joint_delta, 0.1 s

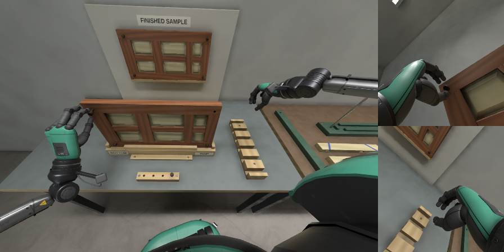R joints 40 108 -48 117 67 -31 43, 465 -460 992, 18 -2 -98, 97 -14 18, 24, tips 15 27 125, 24 66 126, 6 66 126, -10 40 66, -21 39 59. L joints 45 66 -79 112 -96 -69 147, 516 189 1039, 95 -30 1, 1 0 -100, 25, tips 15 -27 124, 24 -66 126, 6 -67 126, -10 -40 66, -22 -40 59. Torso joints 271. Base. Head -18 41. Camera 122 -26 1325, 65 -23 -72, -31 -95 3

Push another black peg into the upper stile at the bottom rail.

R500499500499500500499501t500500500i500500500m500500500r500500500l499500499 L505517509525513510491501t500500500i500500500m500500500r500500499l500500500 B500500500
